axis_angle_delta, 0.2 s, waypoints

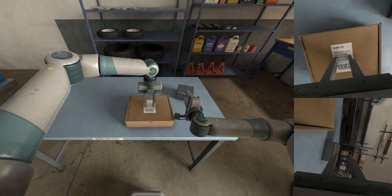R 645 -247 142, 98 -10 -20, 20 -2 98, 40. L 628 -16 77, 0 0 -100, 3 -100 0, 40. Base. Head 0 42. Camera 140 -1 581, 74 0 -67, 0 -100 0

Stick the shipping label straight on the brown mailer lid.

right position: 0.9 -2.3 0.5; rotation: 0.01 -0.18 -0.98 2.0
left position: 0.0 0.0 -0.3
base: 0.0 0.0 0.0
